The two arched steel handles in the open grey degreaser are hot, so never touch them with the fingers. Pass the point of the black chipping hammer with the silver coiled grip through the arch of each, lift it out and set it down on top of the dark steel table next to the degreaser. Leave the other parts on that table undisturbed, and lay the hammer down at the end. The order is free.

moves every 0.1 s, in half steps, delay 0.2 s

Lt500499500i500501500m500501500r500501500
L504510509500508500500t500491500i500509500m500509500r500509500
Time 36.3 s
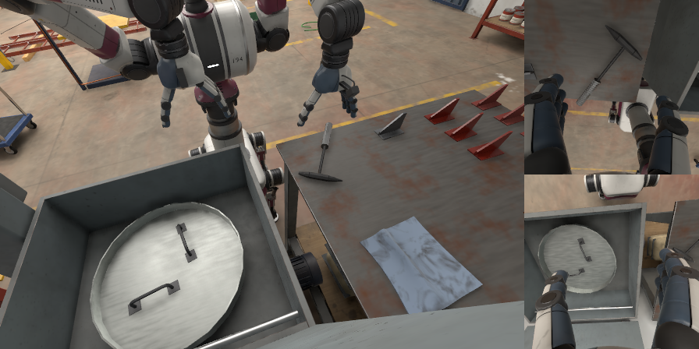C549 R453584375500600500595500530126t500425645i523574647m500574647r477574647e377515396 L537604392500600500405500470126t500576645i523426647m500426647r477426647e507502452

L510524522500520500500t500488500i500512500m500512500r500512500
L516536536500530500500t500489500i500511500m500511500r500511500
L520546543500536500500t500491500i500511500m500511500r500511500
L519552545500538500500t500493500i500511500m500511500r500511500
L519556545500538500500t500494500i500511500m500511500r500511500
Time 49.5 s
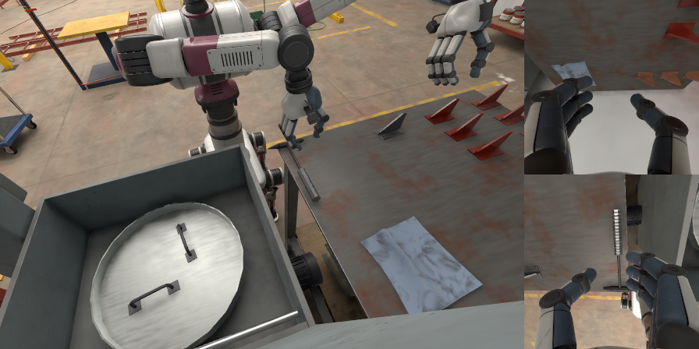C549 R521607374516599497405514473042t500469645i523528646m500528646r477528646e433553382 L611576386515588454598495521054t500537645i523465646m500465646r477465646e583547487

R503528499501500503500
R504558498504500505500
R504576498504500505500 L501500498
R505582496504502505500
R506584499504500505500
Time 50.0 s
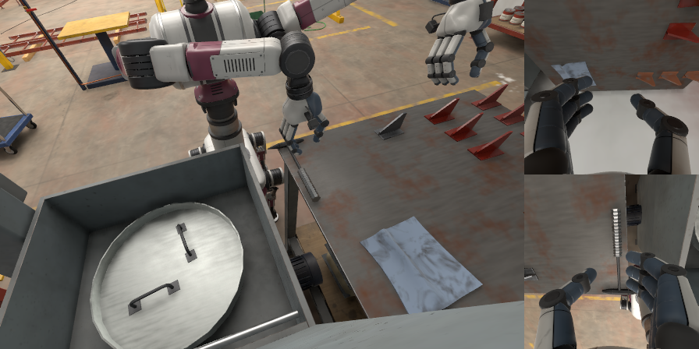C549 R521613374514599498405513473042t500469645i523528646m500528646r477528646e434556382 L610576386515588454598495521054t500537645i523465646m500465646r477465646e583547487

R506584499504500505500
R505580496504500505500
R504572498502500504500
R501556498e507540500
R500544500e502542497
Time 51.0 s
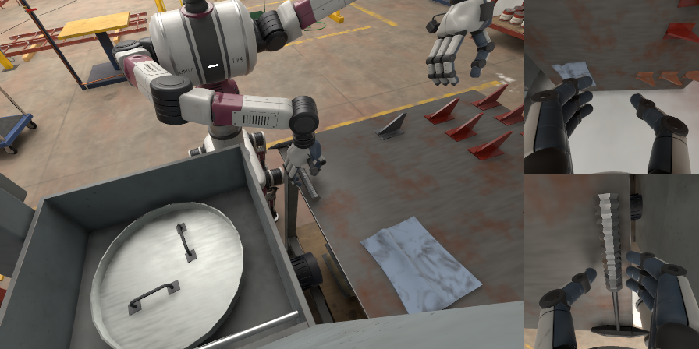C549 R523647373508600502404509474042t500469645i523528646m500528646r477528646e440578382 L611576386515588454598495521054t500537645i523465646m500465646r477465646e582547487

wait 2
Rt500505500i500495500m500496500r500496500
Rm500495500r500495500
Ri500495500
Rt500504500i500495500m500495500r500495500
Rt500504500i500495500m500495500r500495500
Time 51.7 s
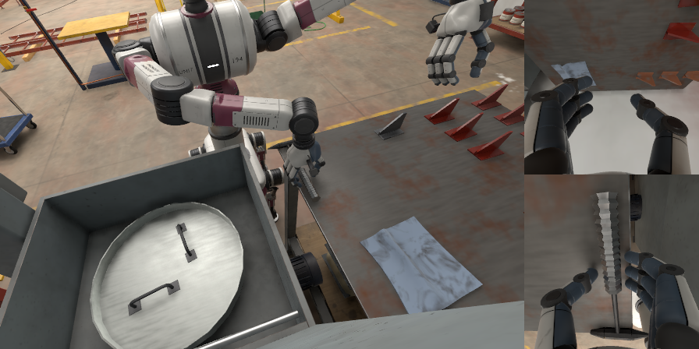C549 R523647373508600502404508474035t500473645i523525646m500525646r477525646e440578382 L610576386515588454598495521054t500537645i523465646m500465646r477465646e582547487

Rt500504500i500495500
Rt500504500i500495500m500496500r500496500
Rt500504500i500495500m500495500r500496500
Rt500501500i500495500r500501500
Rt500503499i500498499m500499499r500499499
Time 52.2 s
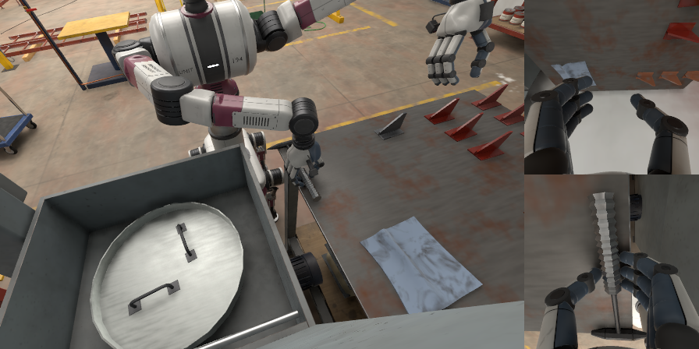C549 R523647373508600502404508474025t500477645i523519647m500520646r477520646e440578382 L610576386515588454598495521054t500537645i523465646m500465646r477465646e582547487

Rt500512496i500495498m500495498r500494498
Rt500520492i500491497m500491497r500490497
Rt500522491i500490497m500490497r500489497
Ri500489496m500489496
Rr500488496
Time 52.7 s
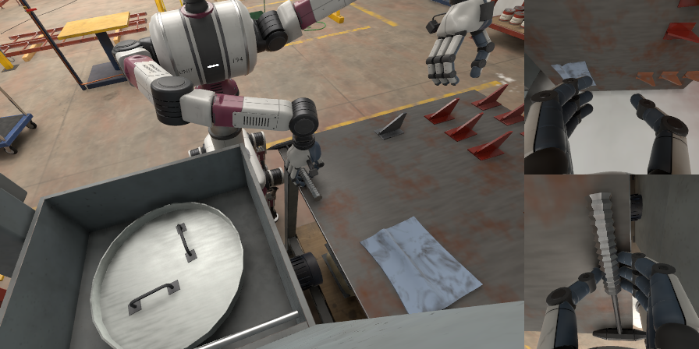C549 R523648373508600502404509474021t500479644i523517646m500518646r477519646e440578382 L611576386515588454598495521054t500537645i523465646m500465646r477465646e582547487

hold
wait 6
R499490502494500499500
R500474504482500496500
R497454508472500492500
R495444511467500489500
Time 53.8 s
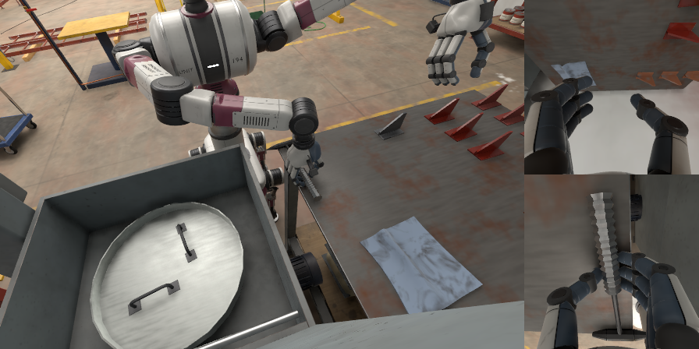C549 R523647374509600499404508473021t500480644i523517646m500518646r477519646e439575381 L611576386515588454598495521054t500537645i523465646m500465646r477465646e582547487

R495442516464500489500
R496444518464500489500
R495446520463502491500
R493446522463502491500
R493434515464500489500
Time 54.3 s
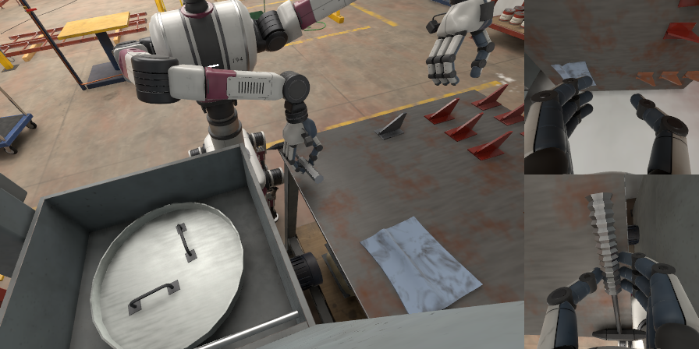C549 R522634376517594471405508471021t500480644i523517646m500518646r477519646e435561381 L611576386515588454598495521054t500537645i523465646m500465646r477465646e582547487

R490416496468500492500
R488404481471500494500
R489404476474500493500
R490416478478500493500
R493434484483500497500
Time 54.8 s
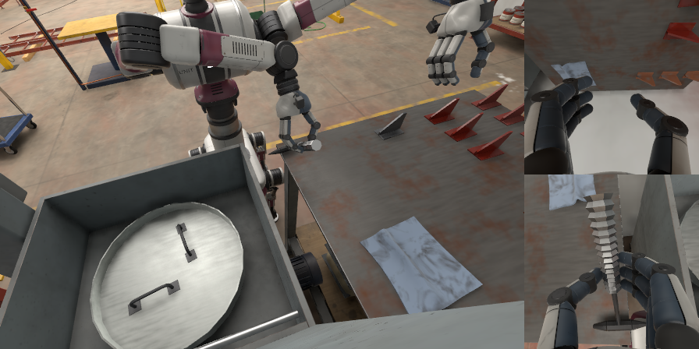C549 R520612376525577441405507469020t500480644i523517646m500518646r477519646e432541388 L611576386515588454598495521054t500537645i523465646m500465646r477465646e582547487

R495456490489500498500
hold
R498494499
R500498500500500500500
hold
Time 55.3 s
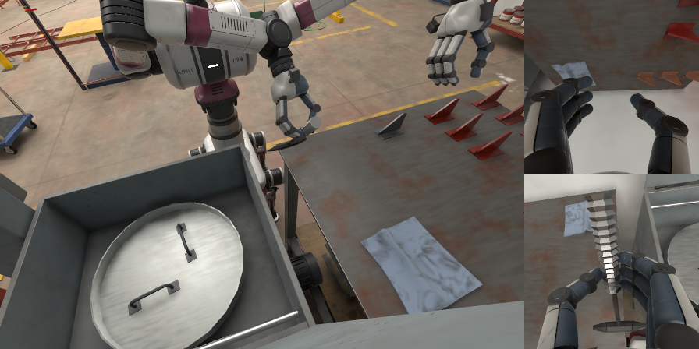C549 R518600372527569433406506468020t500480644i523517646m500518646r477519646e430536390 L611576386515588454598495521054t500537645i523465646m500465646r477465646e582547487

R496496500
R478482493498500499500
R457466485495498497500
R430464476492496495500
R411470468490496494500
R402480465490496494500
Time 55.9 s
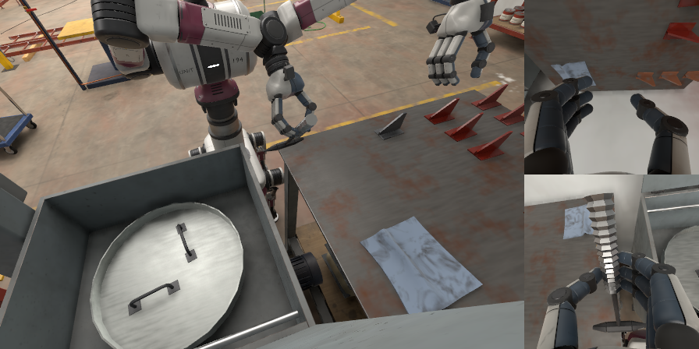C549 R514596371529568432406507467020t500480644i523517646m500518646r477519646e425533389 L611576386515588454598495521054t500537645i523465646m500465646r477465646e582547487

R399484465488496493500
R399488465488496493500e389496481
R399490465488496493500e387508481
R400492464489496495500
R402496465489496495500
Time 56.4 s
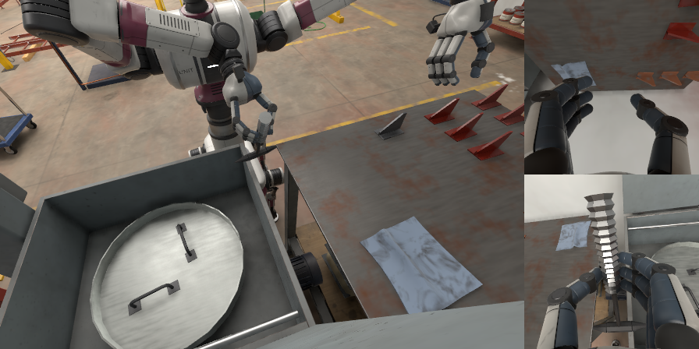C549 R487590361537556426408510461020t500480644i523517646m500518646r477519646e391529382 L611576386515588454598495521054t500537645i523465646m500465646r477465646e582547487

R404506469488496493500
R409516469488496493500
R415532471490496494500
R421542472492498495500
R431554478492498497500
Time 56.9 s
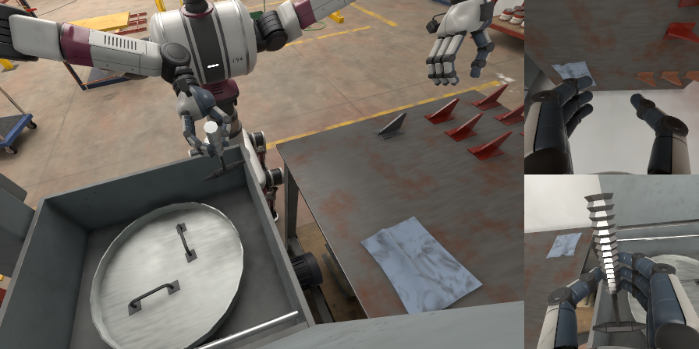C549 R462592352544545422411511456020t500480644i523517646m500518646r477519646e361538381 L610576386515588454598495521054t500537645i523465646m500465646r477465646e582547487

R440560479492498497500
R451568481495498497500
R457572483495498497500
R460574489495498497500
R462570493
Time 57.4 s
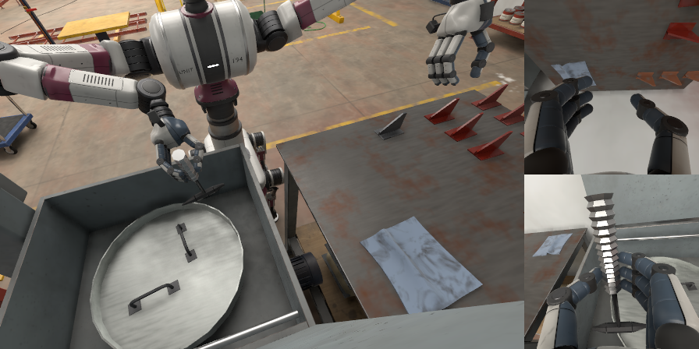C549 R445608346547538421412511453020t500480644i523517646m500518646r477519646e345555381 L610576386515588454598495521054t500537645i523465646m500465646r477465646e582547487

R471558494497500498500
R480542495
R489522498
R496506500500498500500
hold
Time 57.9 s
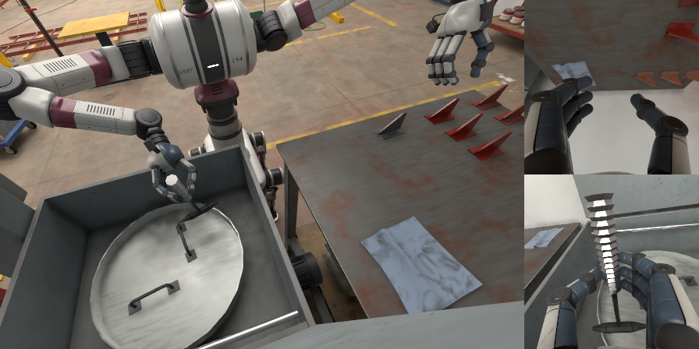C549 R438623344549535420413511452020t500480644i523517646m500518646r477519646e340566381 L610576386515588454598495521054t500537645i523465646m500465646r477465646e582547487

hold
hold
hold
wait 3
R493506493500502488500
R486516484503502476500
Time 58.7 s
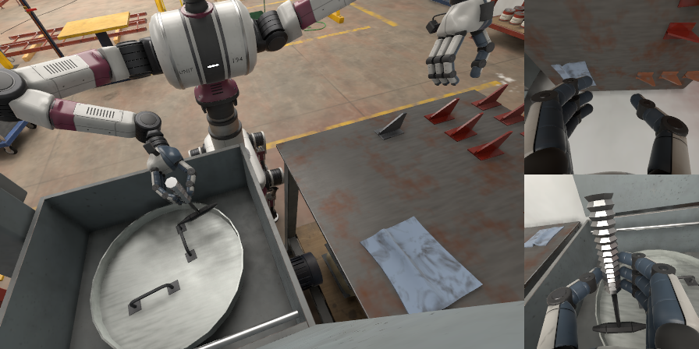C549 R437624343549535420413511451020t500480644i523517646m500518646r477519646e339566382 L611576386515588454598495521054t500537645i523465646m500465646r477465646e582547487

R481532481504500474500
R483542485502500478500
R485550490
R485550493
R474536489
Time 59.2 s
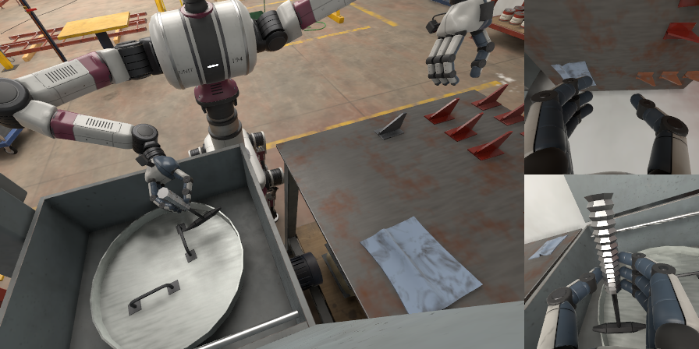C549 R435630340554528420416526452020t500480644i523517646m500518646r477519646e334575384 L610576386515588454598495521054t500537645i523465646m500465646r477465646e582547487

R466522483499500502500
R464514482499500506500e473508525
R472512485496500510500
R488508493491500518500
R502504501487500525500
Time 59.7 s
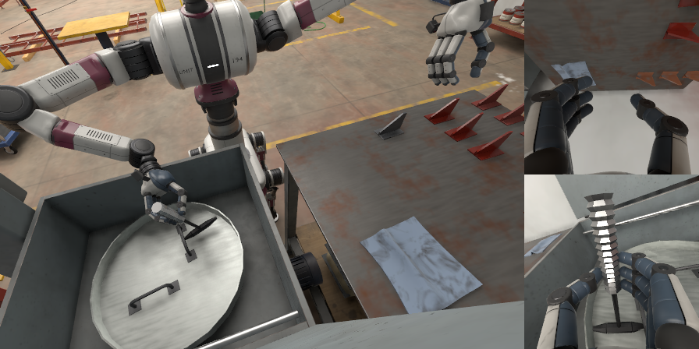C549 R427639336553527420416525452020t500480644i523517646m500518646r477519646e329580388 L611576386515588454598495521054t500537645i523465646m500465646r477465646e582547487

R510504506488500523500
R508504505489500517500
R503502502494500510500
hold
hold
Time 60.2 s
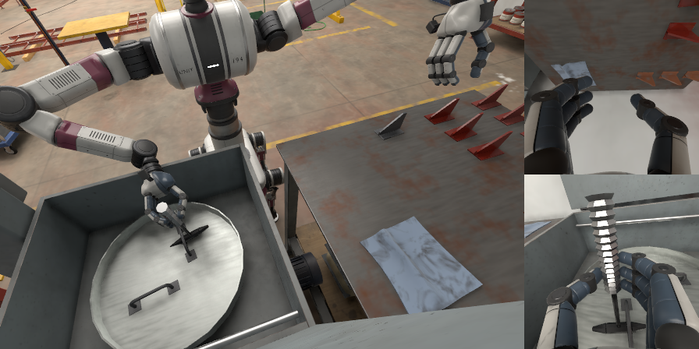C549 R427641336549528417413505451020t500480644i523517646m500518646r477519646e333579384 L611576386515588454598495521054t500537645i523465646m500465646r477465646e582547487

R508490503498502503500
R513484506496502510500
R513478506497502508500
R507474504498502503500
R502464504496500502500
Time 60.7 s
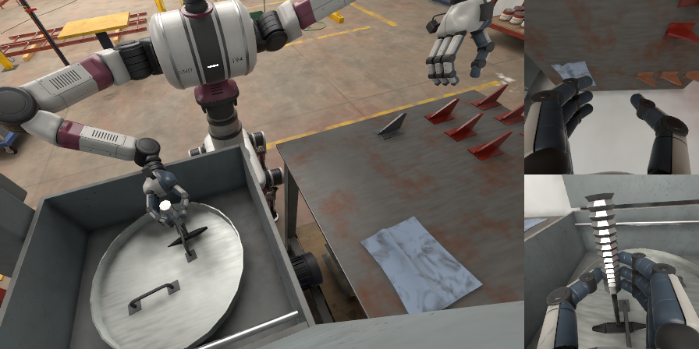C549 R429639336546529416413500451020t500480644i523517646m500518646r477519646e336577382 L611576386515588454598495521054t500537645i523465646m500465646r477465646e582547487

R500456507
R497456508497500498500
R497458508495500497500
R498474503
hold
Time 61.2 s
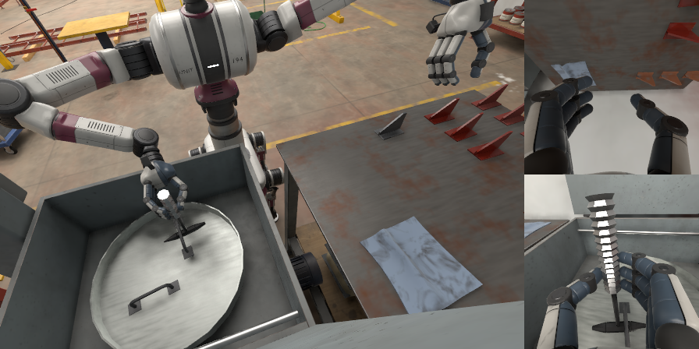C549 R429629338546526415412498452020t500480644i523517646m500518646r477518646e333573385 L611576386515588454598495521054t500537645i523465646m500465646r477465646e582547487

hold
hold
hold
hold
R516474505500496500500
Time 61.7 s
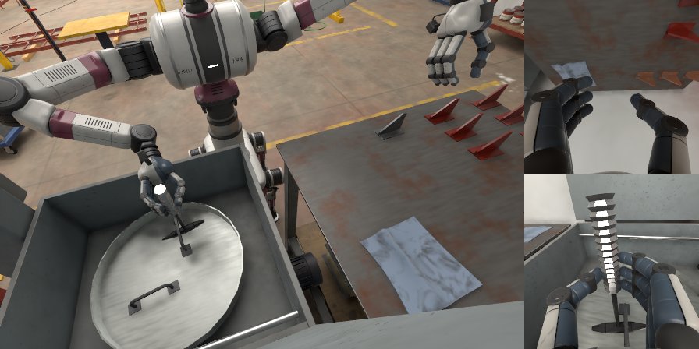C549 R429627338546525415412498452020t500480644i523517646m500518646r477518646e333573385 L611576386515588454598495521054t500537645i523465646m500465646r477465646e582547487

R531448507500492500500
R546422510500488500500
R555412510500486500500
R560404514500486500500
R560404514498486499500
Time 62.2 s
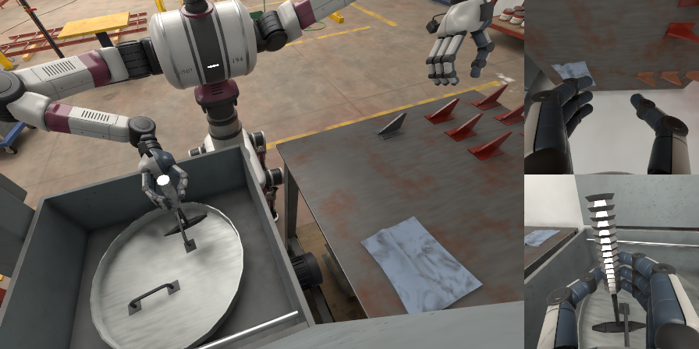C549 R435618339551525418415498447020t500480644i523517646m500518646r477518646e334567385 L611576386515588454598495521054t500537645i523465646m500465646r477465646e582547487

R564406514498484499500
R569412514500482500500
R578420515500480500500
R585432518499478497500
R594446519499476497500
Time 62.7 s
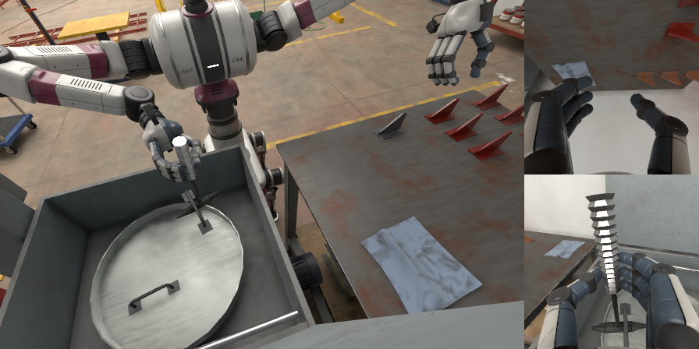C549 R454592343563525427425498434020t500480644i523517646m500518646r477518646e344547385 L610576386515588454598495521054t500537645i523465646m500465646r477465646e582547487

R599460519500474500500e565472482
R603474519500474500500
R605486520500474500500
R607496522500472500500
R607500522498472499500
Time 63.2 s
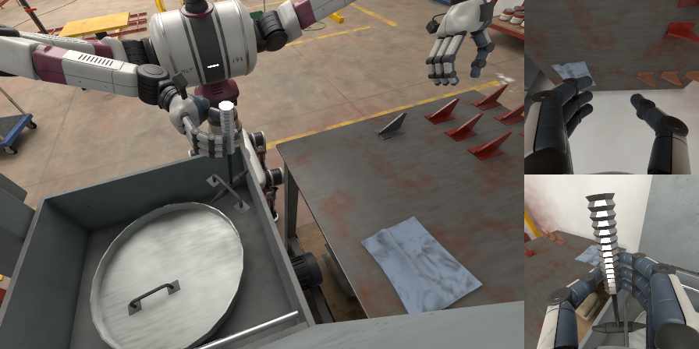C549 R480581348578525443441499419020t500480644i523517646m500518646r477518646e362539380 L611576386515588454598495521054t500537645i523465646m500465646r477465646e582547487

R607504522498472499500
R607504522500472500500
R608504520500472500500
R608502520500474500500
R608504520500474500500
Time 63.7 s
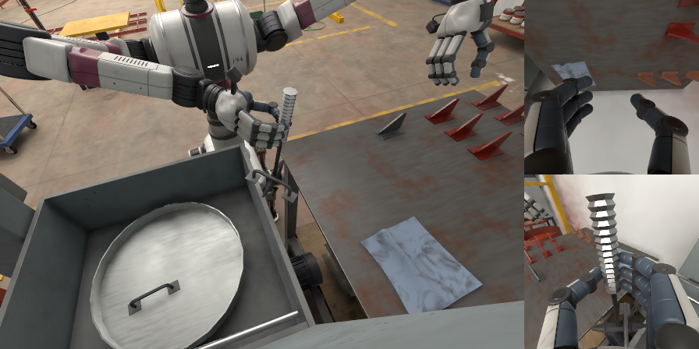C549 R509582355590525464463499407020t500480644i523517646m500518646r477518646e384542374 L611576386515588454598495521054t500537645i523465646m500465646r477465646e582547487

R607504522498472499500
R603508519498472499500
R600510517500474500500
R593520518500478500500
R582532516498480499500
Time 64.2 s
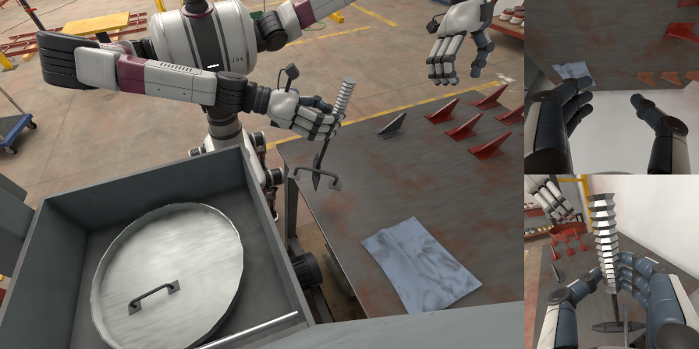C549 R535583361596525485485499401020t500480644i523517646m500518646r477518646e403547373 L611576386515588454598495521054t500537645i523465646m500465646r477465646e582547487

R566548511501484498500
R549560505501488498500
R531560503500492500500
R521554501500496500500
R509542501500498500500
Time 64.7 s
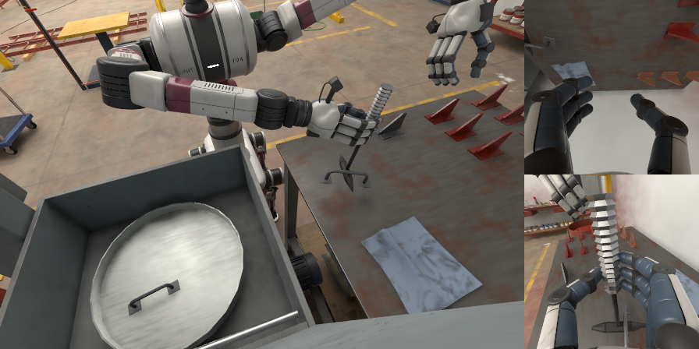C549 R556592365597524503503500400020t500480644i523517646m500518646r477518646e422562374 L611576386515588454598495521054t500537645i523465646m500465646r477465646e582547487

R501534498
R499528494502500501500
R499526497
R500514500
hold
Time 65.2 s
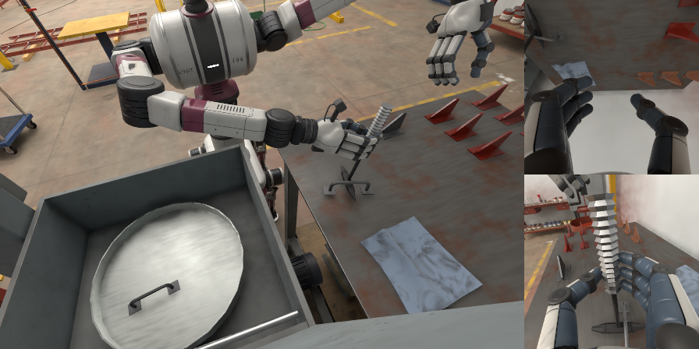C549 R559604364597525505505500400020t500480644i523517646m500518646r477518646e426574373 L611576386515588454598495521054t500537645i523465646m500465646r477465646e582547487

hold
hold
hold
R506496509511500502500
R516490517520500505500
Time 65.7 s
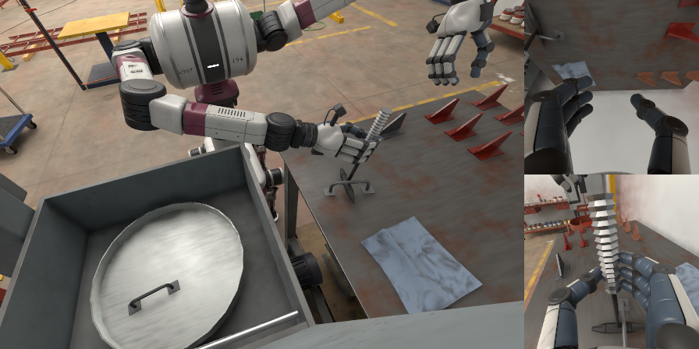C549 R559606365597525505505501400020t500480644i523517646m500518646r477518646e426574373 L611576386515588454598495521054t500537645i523465646m500465646r477465646e582547487

R517486525524500510500
R517486529523500512500
R515482537521498511500
R515472540517498511500
R513448529509498512500
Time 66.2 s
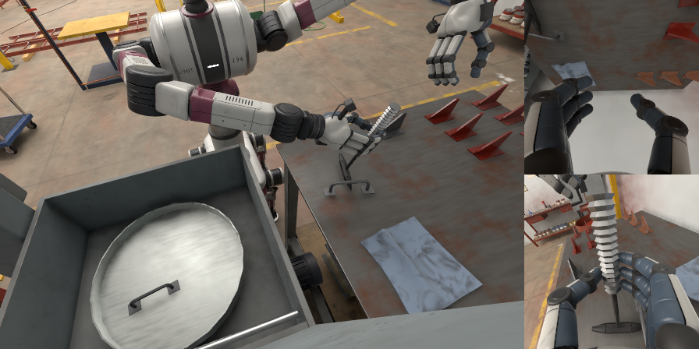C549 R563603372594531511505520402020t500480644i523517646m500518646r477518646e432566378 L611576386515588454598495521054t500537645i523465646m500465646r477465646e582547487

R509426512503500514500
R481428481500514512500
R449450457497526508500
R425474439496534507500
R418490435497538505500
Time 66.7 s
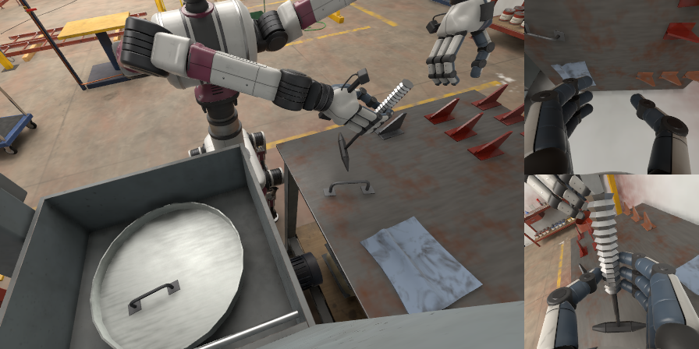C549 R560589371592540505494524403020t500480644i523517646m500518646r477519646e432545386 L611576386515588454598495521054t500537645i523465646m500465646r477465646e582547487

R415498436497540505500
R412500436497538505500
R412500436497538505500
R413500436497540505500
R411500438497540505500
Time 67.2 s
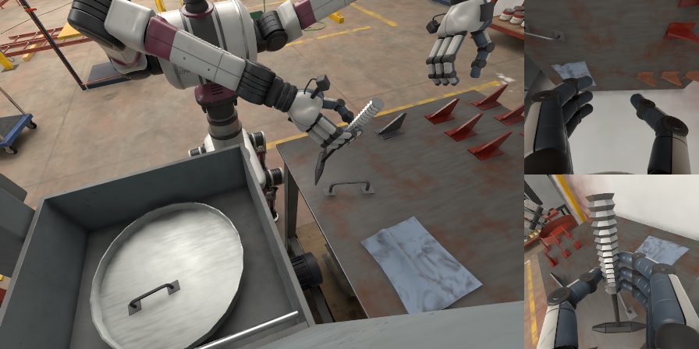C549 R538588353586543472461521410020t500480644i523517646m500518646r477519646e417530387 L611576386515588454598495521054t500537645i523465646m500465646r477465646e582547487

R411498438497540505500
R411498438497540505500
R412498441497540505500
R413500443497540505500
R413498443496540507500
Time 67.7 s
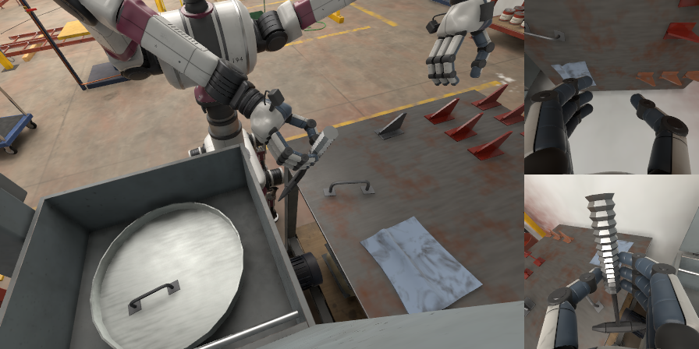C549 R516588338571544445433517427020t500480644i523517646m500518646r477519646e412521393 L611576386515588454598495521054t500537645i523465646m500465646r477465646e582547487

R411498442496540507500
R411498442495540504500
R412500445495540504500
R412500445497542505500
R413502446497542505500
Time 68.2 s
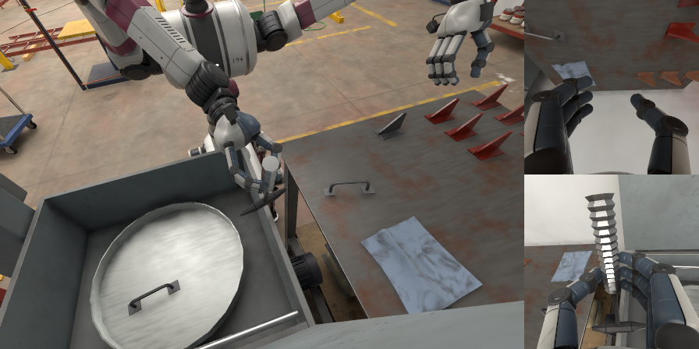C549 R492588322546544423412513455020t500480644i523517646m500518646r477518646e411515400 L611576386515588454598495521054t500537645i523465646m500465646r477465646e582547487

R415506447497540505500
R415514447497540505500e528508504
R414520449497540505500
R419526452496538507500
R421532453497538505500
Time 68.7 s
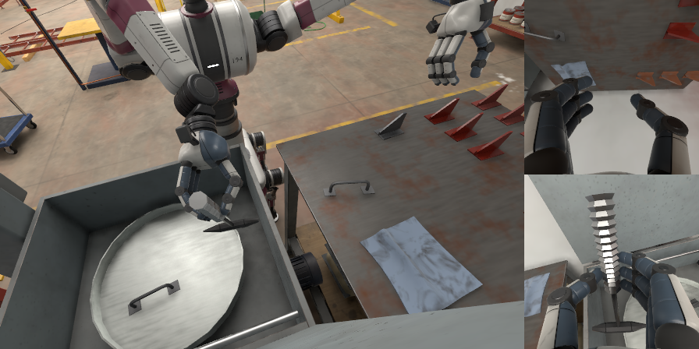C549 R466590306510542410401508493020t500480644i523517646m500518646r477518646e417515402 L611576386515588454598495521054t500537645i523465646m500465646r477465646e582546487

R424538455497536505500
R428542457497534505500
R431548459497534505500
R434552462498534503500
R436552463498532503500
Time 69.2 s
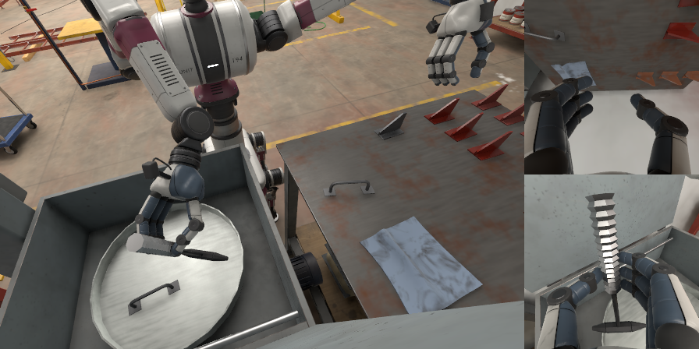C549 R445601294479540411403505525020t500480644i523517646m500518646r477518646e421525394 L611576386515588454598495521054t500537645i523465646m500465646r477465646e582546487

R436552463498532503500
R435552464498532503500
R435552464495530504500
R438550464495530504500
R443548467498530503500
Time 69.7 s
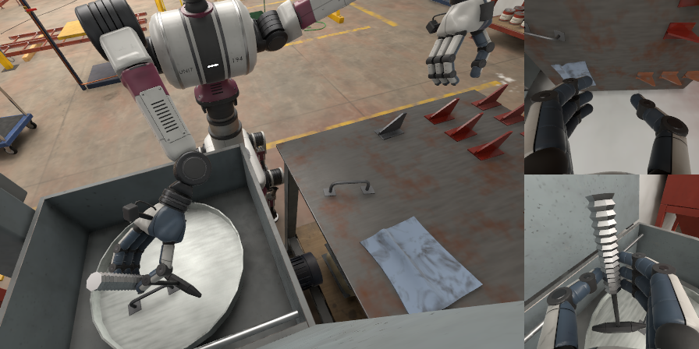C549 R427615285453537420414503552020t500480644i523517646m500518646r477518646e423541382 L611576386515588454598495521054t500537645i523465646m500465646r477465646e582547487

R451540472499524502500
R463532480499518502500
R480516490499510502500
hold
hold
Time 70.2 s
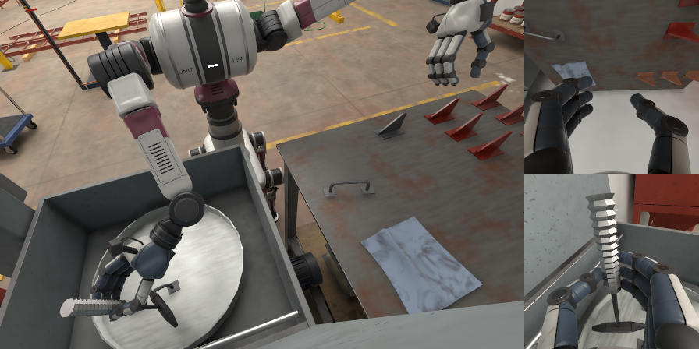C549 R416624278437535430426502567020t500480644i523517646m500518646r477518646e421556375 L610576386515588454598495521054t500537645i523465646m500465646r477465646e582547487

R502498501
hold
hold
R510518495492500505500
R520540491488500509500
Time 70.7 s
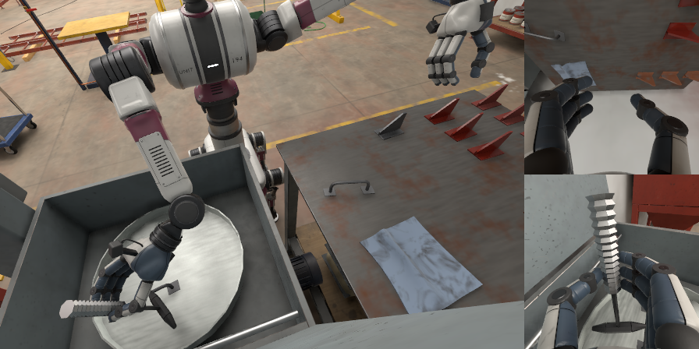C549 R416625278437534430426502568020t500480644i523517646m500518646r477518646e421557375 L611576386515588454598495521054t500537645i523465646m500465646r477465646e582546487

R520558494490500508500
R511556497494500506500
R496550510
R484540518e507516500
R473522525
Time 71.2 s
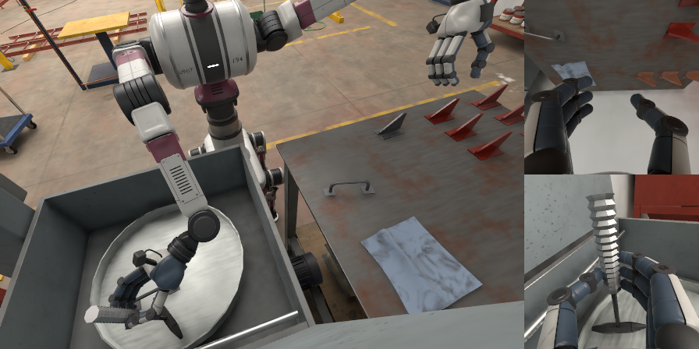C549 R419636277435526429426503568020t500480644i523517646m500518646r477518646e426571374 L611576386515588454598495521054t500537645i523465646m500465646r477465646e582547487

R466506533
R461496537
R462498538
R466498533500502500500
R470498529
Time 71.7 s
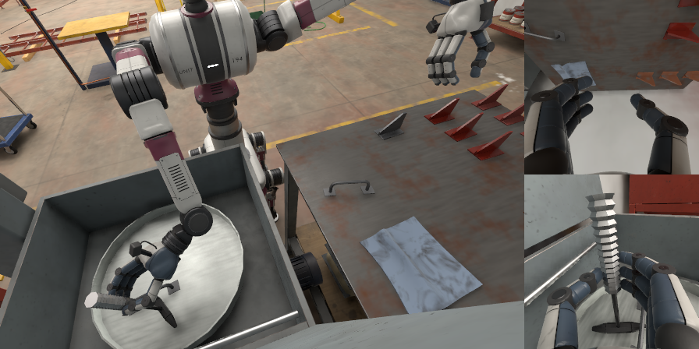C549 R410641285436526428426503567020t500480644i523517646m500518646r477518646e425565375 L610576386515588454598495521054t500537645i523465646m500465646r477465646e582546487

R481498519
hold
hold
R500498500
hold
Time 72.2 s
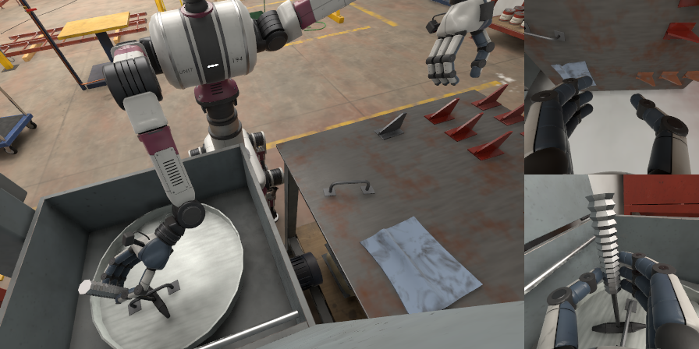C549 R406641289435526428426503568020t500480644i523517646m500518646r477518646e425562375 L611576386515588454598495521054t500537645i523465646m500465646r477465646e582547487

R501494498501500503500
R508486495504500505500
R508480495506502506500
R507476497504500505500
R504470498
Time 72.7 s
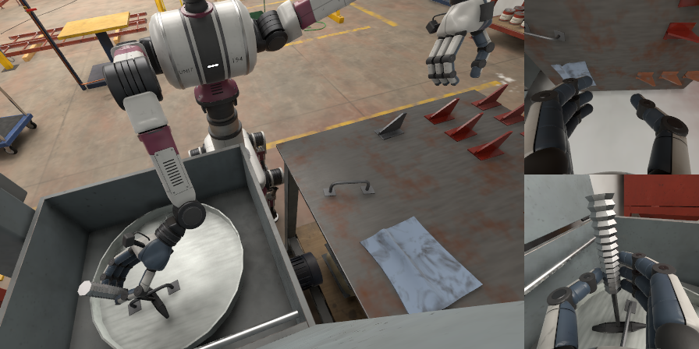C549 R406639289434526429427499568020t500480644i523517646m500518646r477518646e425561375 L611576386515588454598495521054t500537645i523465646m500465646r477465646e582547487

R502460497501500503500
R501456498
R500456500
R501466503
R502480501
